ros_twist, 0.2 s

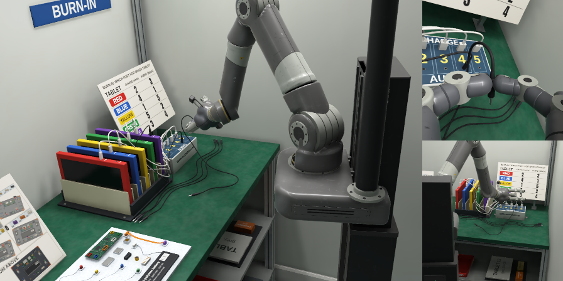R 519 -471 195, 60 -68 -42, -51 -73 46, 0, tips 0 -13 158, 30 95 176, 0 11 161, -30 95 176. Base. Camera 108 1139 854, 19 -89 -41, -98 -18 -6

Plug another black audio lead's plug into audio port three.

twist: {linear: {x: 0.126, y: -0.007, z: -0.097}, angular: {x: -0.16, y: -0.91, z: -0.01}}
gripper: {position: 0.000}
thumb: {thumb_x: 0.000, thumb_y: 0.000, thumb_z: 0.000}
index: {index_x: 0.000, index_y: 0.000, index_z: 0.000}
middle: {middle_x: 0.000, middle_y: 0.000, middle_z: 0.000}
ring: {ring_x: 0.000, ring_y: 0.000, ring_z: 0.000}
cmd_vel: {linear: {x: 0.000, y: 0.000}, angular: {z: 0.00}}
